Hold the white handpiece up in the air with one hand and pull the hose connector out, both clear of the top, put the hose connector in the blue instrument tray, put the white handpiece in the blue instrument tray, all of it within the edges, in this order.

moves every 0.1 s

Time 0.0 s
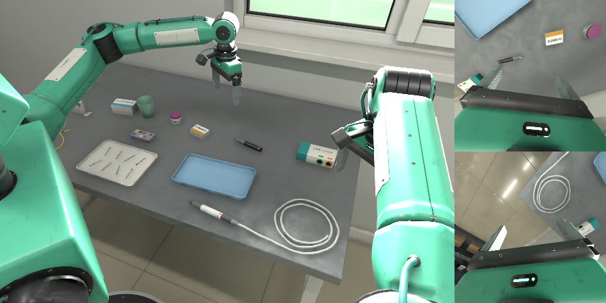C541 R563619352500600500448500585110e532578265 L493636469500600500447500585110e402594477

R499499499500500500460 L499499499500500500460
R495502502498502500460 L498501491500503499460
R488506506496506501460 L496505478500508498460
R480510510493509502460 L494509466500513498468
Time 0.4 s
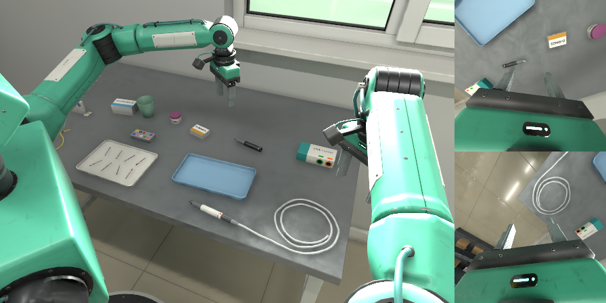C541 R559621354498600495453503588059e532577267 L492638463502600500454501589053e401595477

R475513513491512503477 L493512457500517497500
R473515515490513503500 L493513453500518497500
R472515515490514503500 L493513452500519497500e505503499
R472514515490514503500 L493513451500519497500
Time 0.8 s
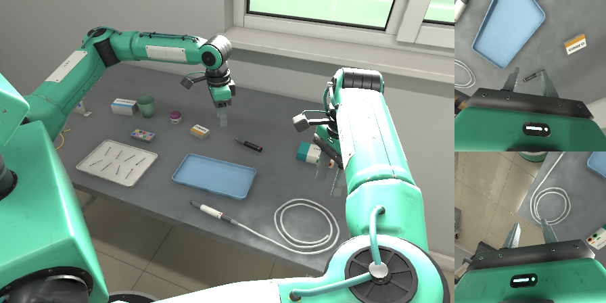C541 R548628361492598481471516594046e532577278 L490644443506600500481501598046e401597477

R472515515490514503500e498500532 L493513451500518497500
R471515516490514503500 L493513451499519497500
R471515516490513503500 L493513451499519497500
R471514515490513503500 L493513452500518497500
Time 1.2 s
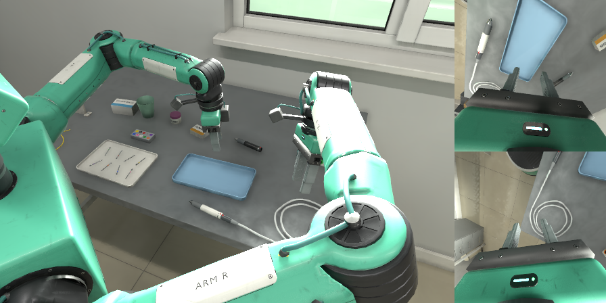C541 R535635368482593468490530595046e531577292 L487650421510599497509502600046e405599476

R471514515490514503500 L493513451500518497500
R471515516490514503500 L492513451499519497500e521504492
R472514516490514503500 L492514451499519497500
R471514516491514504500e495511529 L493517450500518497500
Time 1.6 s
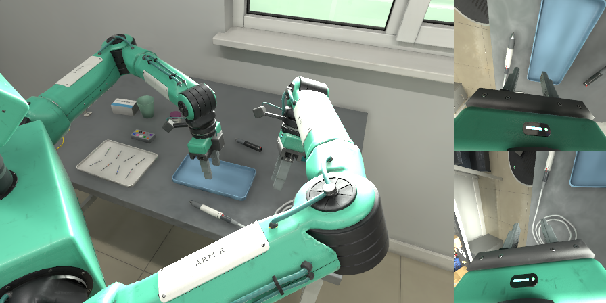C541 R523642376470586459508545589046e530581304 L484657400514599494537501593046e414601473

R471514516491513503500e494511528 L493521450500516497500
R474512514491512503500e494511525 L493523457500511498500
R479510512493510502500 L494524469499505499500
R487506508496506501500 L497517483
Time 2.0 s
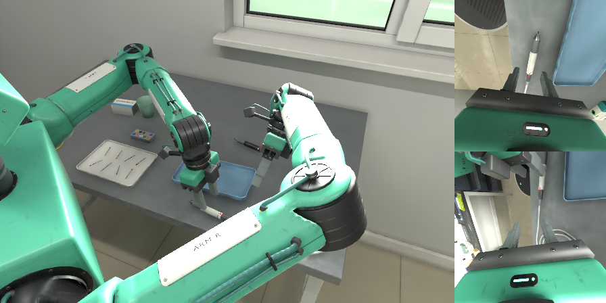C541 R513647382460580455520556581046e527585315 L482667384515598491549500587046e426606468

R494502503 L498507493
R498499499500501501500
hold
hold
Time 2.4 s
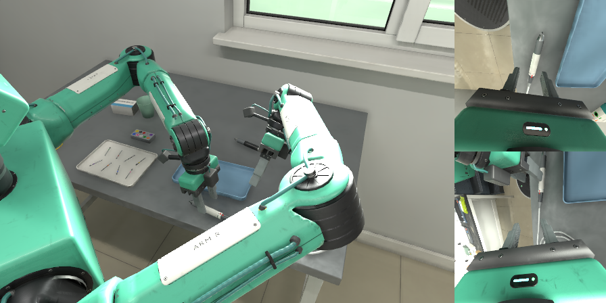C541 R512647382459579455521556580046e527586315 L482668383515598491549500587046e427607467

hold
hold
R499499498
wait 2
L499500500
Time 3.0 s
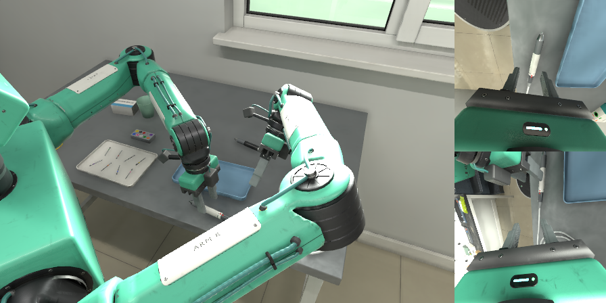C541 R512647382459579455521556580046e527585315 L482668383515598491549500587046e427607467

L498506505501500500500
L497514510
L497520508
L499522502
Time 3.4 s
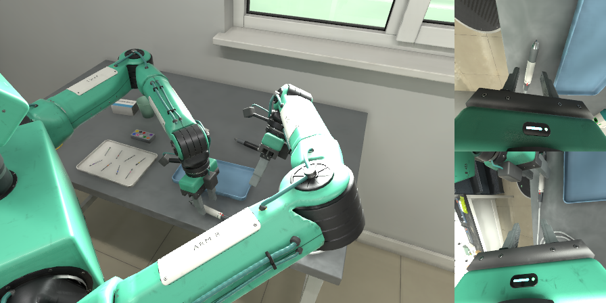C541 R512647382459579455521556580046e527585315 L481675386515599492549500587046e425611469

L500517499
L500509499
L499503499
hold
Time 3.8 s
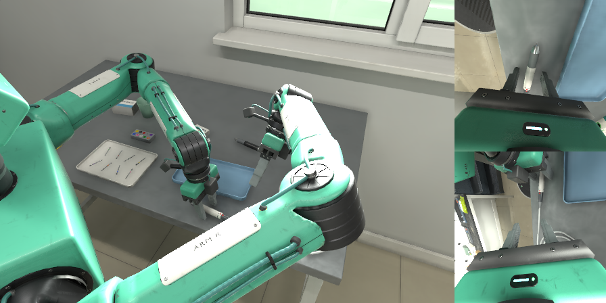C541 R512647382459579455521556580046e527585315 L481679386515599492549500587046e425614469

hold
L500499500500500500460
L500499500500500500460
L499499499500500500460
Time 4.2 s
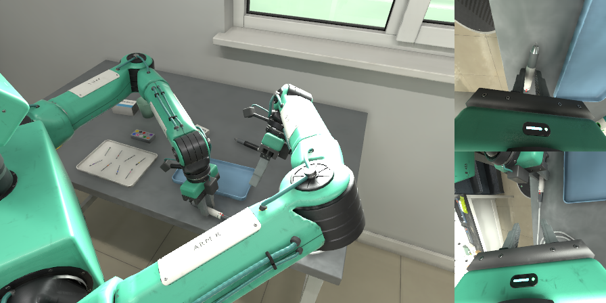C541 R512647382459579455521556580046e527585315 L481679386515599492549500587017e425614469

L499499499500500500479
hold
hold
R498499500500501500500 L499494499
R496499502499502500500 L499487499
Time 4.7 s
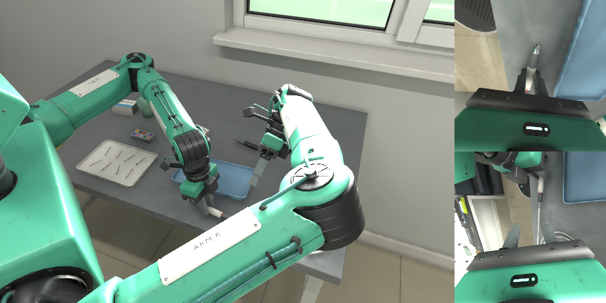C541 R512647382458579455522557580046e527585315 L481677386515599492549500587016e425614469

R495499503498502500500 L499475500502500498500e500483499
R494499503497503500500 L500465502505500497500e501473498
R492499504497504501500 L500470504509500495500
R492499506497505501500 L500481506513500493500
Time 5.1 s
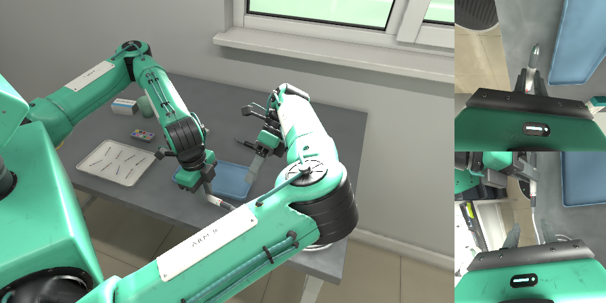C541 R509647384455577454525560576046e526586318 L481665388521598502549488586016e425604468

R492500507496505501500 L500487507515500491500
R490500506496505501500 L500489508516500491500
R490499506496505501500 L500490507516500491500
R490499506496505501500 L500490507515500491500
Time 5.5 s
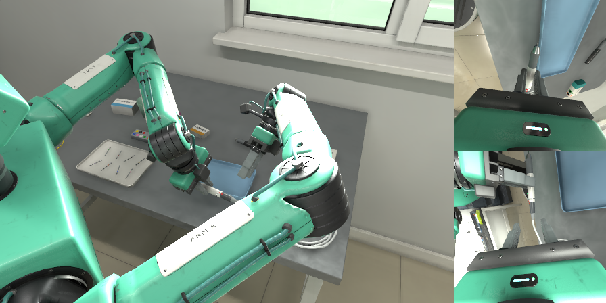C541 R505647388450573453530565570046e524588322 L481661391534591524545462580016e430596464

R491500507497505501500 L499490507515500492500
R491500507497505501500 L499489507515499492500
R492499505497505501500 L500489506515499491500
R493499504497504501500e496502507 L499490506515500492500
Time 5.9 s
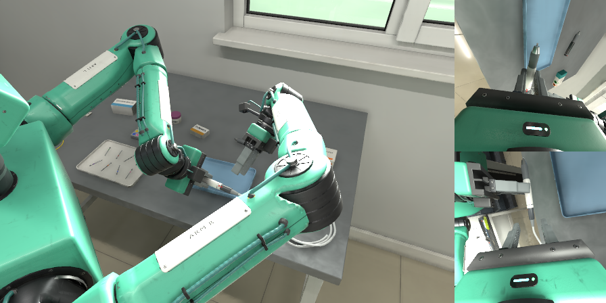C541 R502647391446570453534569564046e523590325 L482657395545578544538439570016e435589458

R495499503498503500500 L499490505513500493500e511485485
R496499502499502500500 L499492504509500494500e507483485
L499496502505500497500e503487492
hold
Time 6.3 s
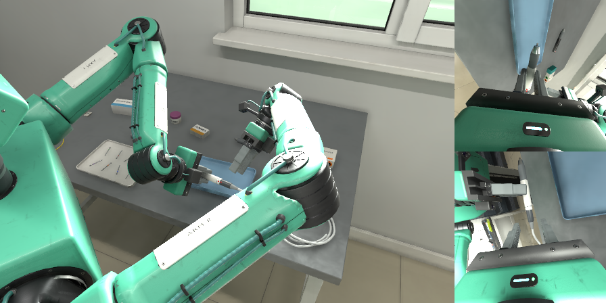C541 R500647392444569453535570562046e522589327 L481654396550569552534429562016e439583452

L499499499
hold
R498500498
R494506494
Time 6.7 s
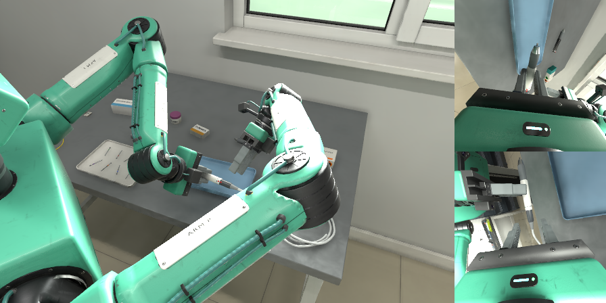C541 R500648391444569453535570562046e522589326 L481654397549570552534429562016e439582452

R489512489500501501500
R487514487
R487514488
R491510492
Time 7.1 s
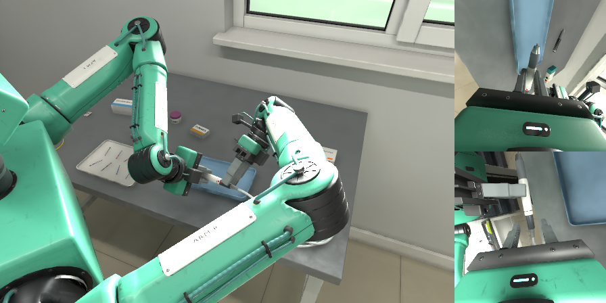C541 R495654387443568453535571561046e525591322 L481654396549570552534429562016e439582452

R494505495
R497502498
hold
hold
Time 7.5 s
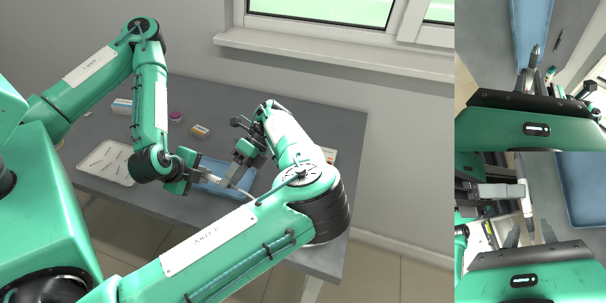C541 R494655386443568454535571561046e526592322 L481654396549570552534429562016e439582452

R499499499501500500460
R499499499501500500460
R500499499500500500460
R500499499500500500475
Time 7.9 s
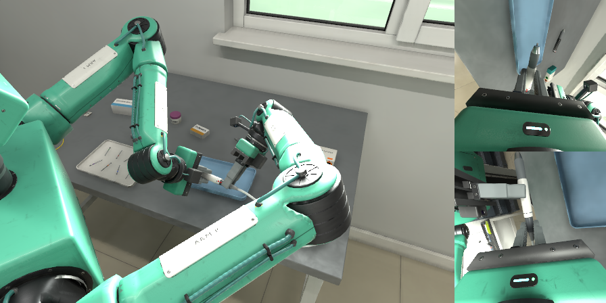C541 R494655386443568454535571562015e526592322 L481654396549570552534429562016e439582452

hold
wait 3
R504499497
R509499494
R515499490e503500494
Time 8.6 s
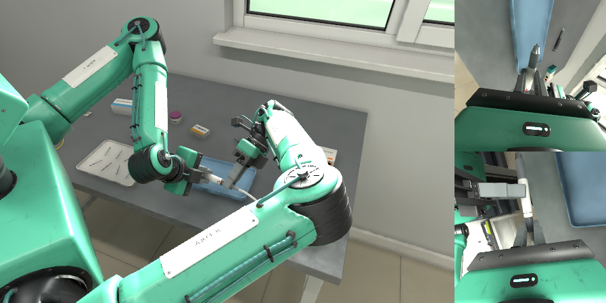C541 R495655385443568454534570562015e526592321 L482654396550570551534429562016e439582452

R520499488e503498493
R519499489
R511499492
R505499495
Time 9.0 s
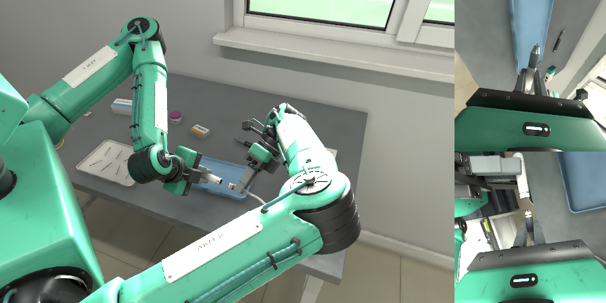C541 R502655381443568454535570562015e528591317 L481654396549570552534429562016e439582452

R501499498
hold
hold
hold
R498502506503502497500 L496501504497500502500
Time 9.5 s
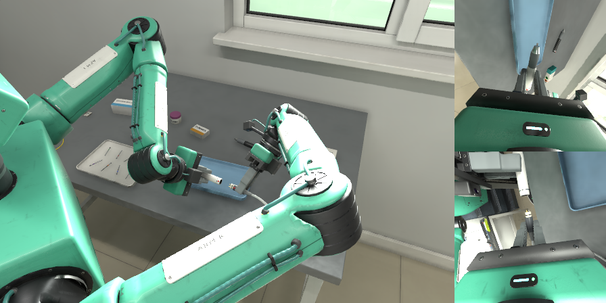C541 R503655381443568454535570562015e528591317 L481654396549570552534429562016e439582452

R496505514506504493500 L492503511493500504500
R494506521508506490500 L488504517489500506500
R494507524509507488500 L485505521487500507500
R495508525511507488500 L485506522486500508500
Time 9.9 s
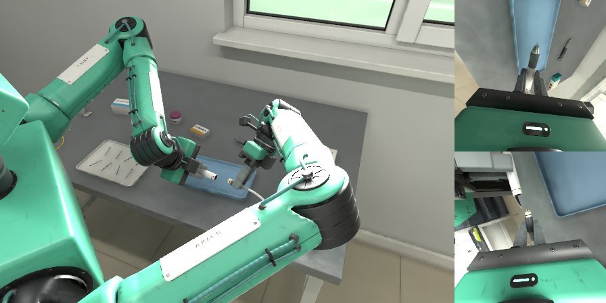C541 R501658390450580466549558565015e527589318 L477656403543581541540443572016e424586465

R495508525511507488500e494490505 L485506521486500508500
R495508524511507488500e493488506 L485505521485500508500
R495507524511507488500 L485505521485500508500
R496507525511508488500 L485504520486500508500
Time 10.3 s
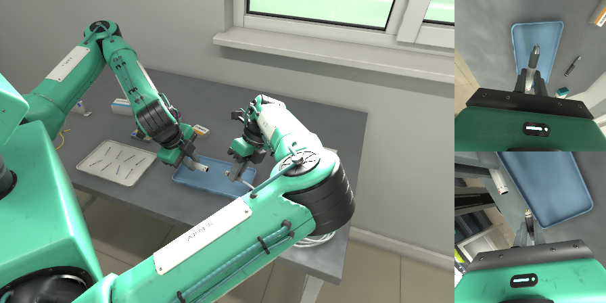C541 R499662401464592485564536567015e524583320 L470659413532592521546466582016e401593477

R497507524511508488500 L485504520486500509500
R496507524511507488500 L486504521486500509500e458511509
R496508524511507488500 L486504520486500508500
R497514523510507488500 L487503516489500506500
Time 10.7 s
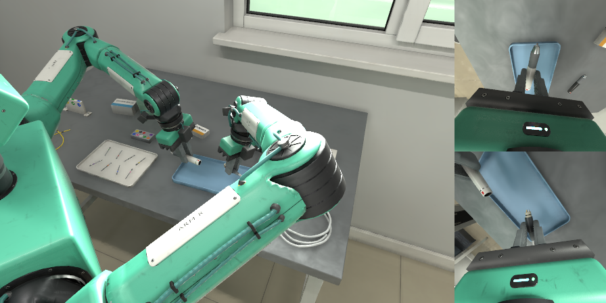C541 R497666413480598504576513563015e520579324 L464662423520598500549491587016e381599481

R497522519508506490500 L491502511492500505500
R499524511505503494500 L496500506496500503500
R500522502
R500515498501500499500
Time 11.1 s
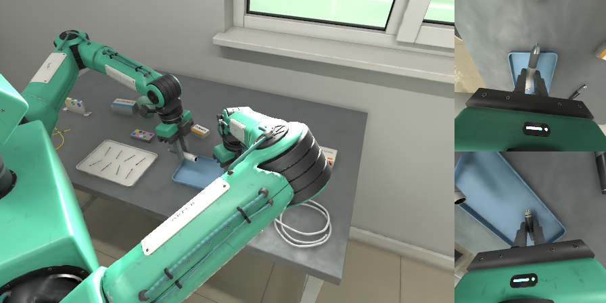C541 R497676418490599512580501560015e517580329 L461662427515598492549500587016e376601482

R499508498
R499502499
L499499499
hold
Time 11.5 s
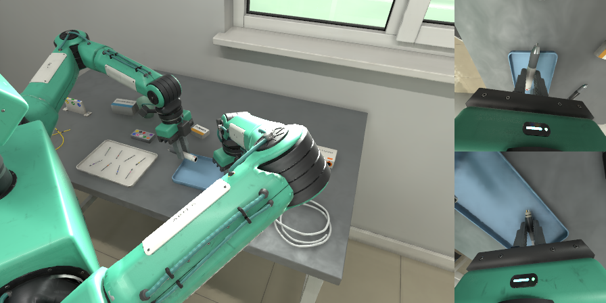C541 R497678418491599512580500560015e517581330 L461662426515599492549499587016e376601482

hold
hold
hold
R500498498 L500499498
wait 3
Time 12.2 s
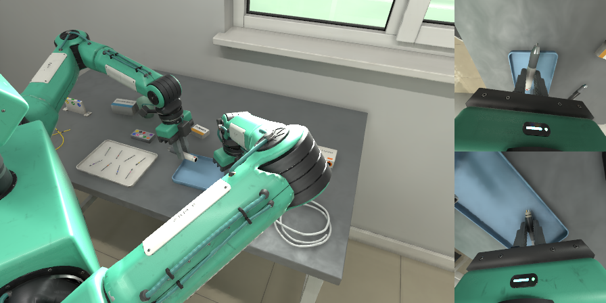C541 R497678418491599512580500560015e517581329 L461662426515599492549499587016e376601482

R500499499500500500519
hold
hold
hold
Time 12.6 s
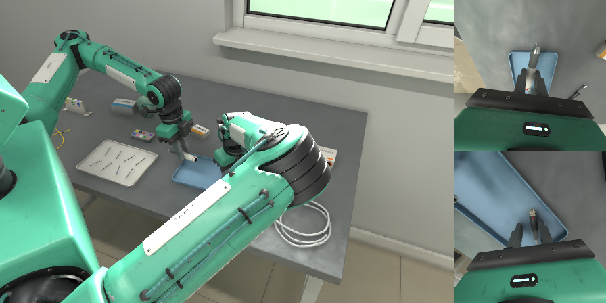C541 R497678418491599512580500560034e517581329 L461662426515599492549499587016e376601482

R499496498
R499490497
R501479492e500487491
R503468483e502479482
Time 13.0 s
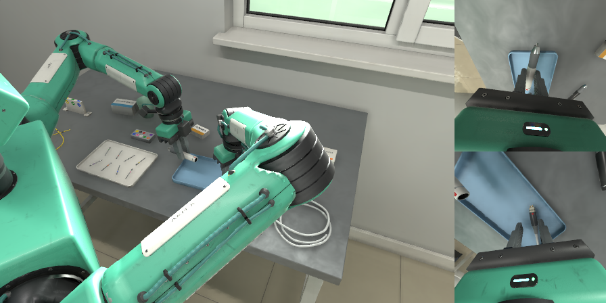C541 R497672416491599512580500560034e517578327 L461662426515599492549499587016e376601482

R504463472500500500536e506476470 L504500495500501500500
R506466461e509476461 L513502491
R508470454e509478455 L524505486
R509471453e508480453 L532508481499500500500
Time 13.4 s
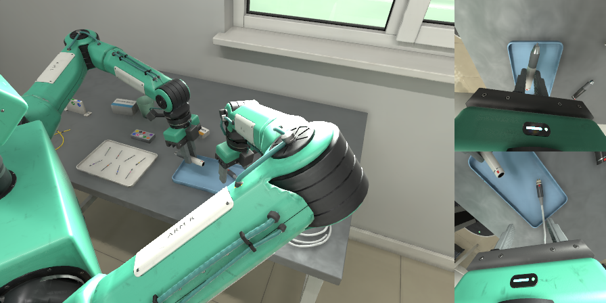C541 R500657399491599513580499559070e520566311 L469665422515599492550500587016e384600481

R508474456e506484456 L532514481
R506479464e504489464 L524522486
R503486476 L514525492
R500493489 L505521496
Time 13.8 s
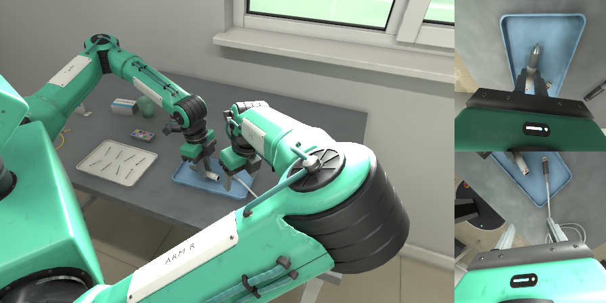C541 R503649386491599513580500560070e522560294 L478674417515598491550500587016e398603479

L501514499500500500500
L499509499
L499503499
L499500499
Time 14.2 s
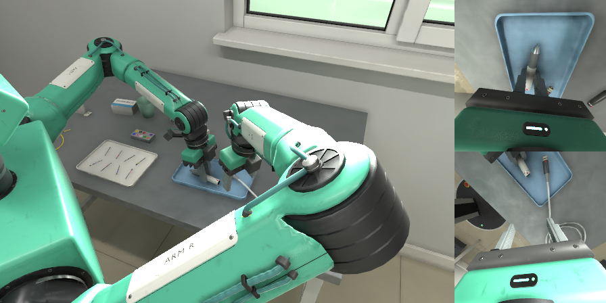C541 R503649386491599512580500559070e522560294 L478678417515598491550501587016e399606479

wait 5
L499499500
hold
hold
hold
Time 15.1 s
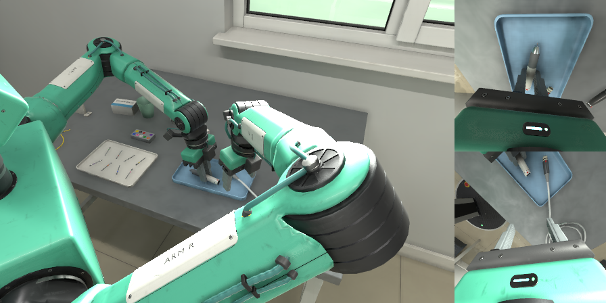C541 R502649386491599512580500560070e522560294 L478678417515598491550501587016e399606479

L500499499500500500517
hold
hold
hold
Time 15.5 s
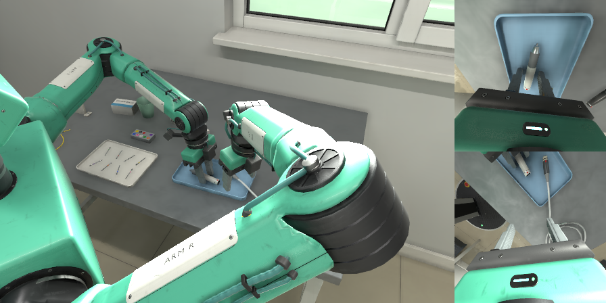C541 R502649386491599512580500560070e522560294 L478678417515598491550501587033e399606479

L499496499
L498490499
L495478499e495488500
L490465500e488482501
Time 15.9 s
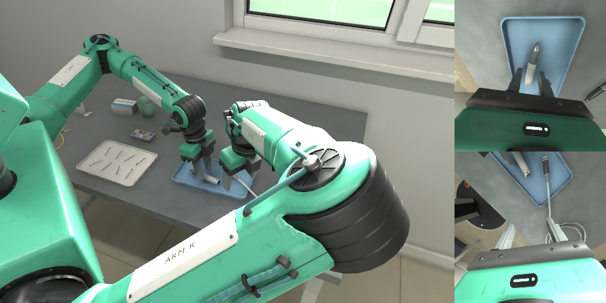C541 R503649386491599512580500560070e522560294 L477671417515598491550501587033e398603479

R499499499 L482456502500500500536e479482502
L473455503e471485503
L471459503e471487502
L476467503e476490501
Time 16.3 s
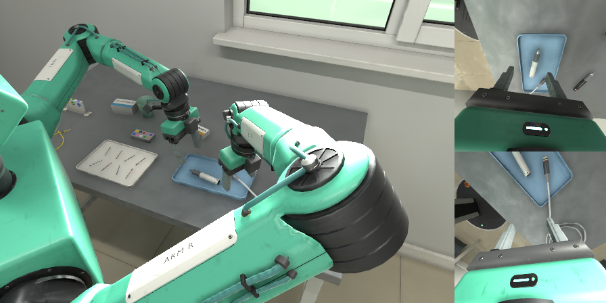C541 R502649386491599512580500560070e522560294 L466653419515598491550501587069e386596480

L484478502
L492491500
hold
hold
hold
